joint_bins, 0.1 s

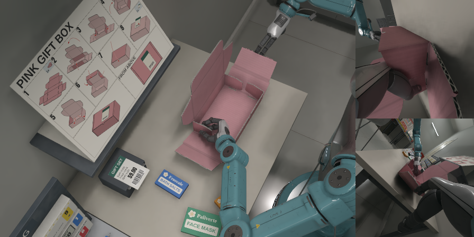R joints 29 52 -14 93 102 -72 -79, 492 -295 72, 25 24 -94, 11 96 27, 92, tips 16 -6 125, 21 100 126, 4 101 125. L joints 59 46 -82 110 2 -30 -10, 550 105 31, 84 6 -54, -3 100 6, 0, tips 16 -39 122, 22 -51 123, 4 -51 123. Torso joints 239. Base. Camera 218 701 1377, 28 -39 -88, -87 -49 -7

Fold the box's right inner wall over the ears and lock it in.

130 127 126 139 122 133 140 180 128 135 129 128 123 129 128 125 128 128 128 128 128 128 129 128 0 128 128 128 128 128 128 128 128 128 128 128 128 128
